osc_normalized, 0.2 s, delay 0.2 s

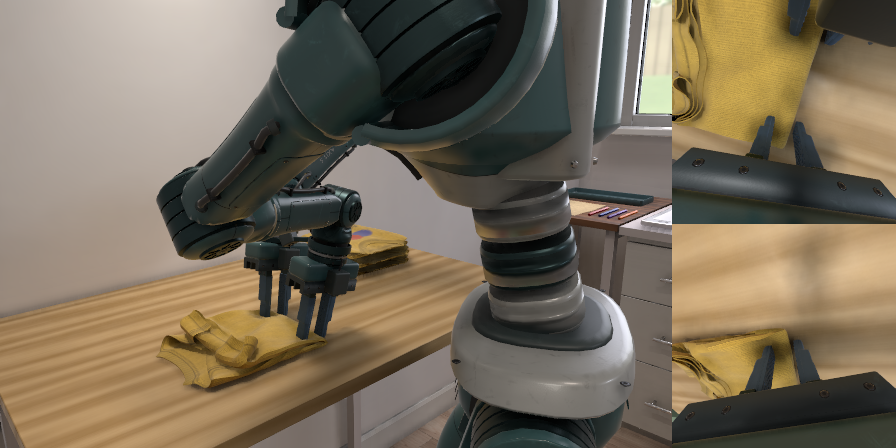R 400 -190 818, 1 22 -98, -44 -88 -20, 28. L 299 -133 818, 18 14 -97, -44 -87 -21, 27. Base. Camera -41 590 1186, 37 -90 -23, -93 -37 -2

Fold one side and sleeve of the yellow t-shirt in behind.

[-0.002, 0.000, -0.006, -0.006, -0.010, 0.001, 0.60, 0.003, -0.002, -0.005, 0.005, -0.004, 0.000, 0.61, 0.000, 0.000, 0.000]
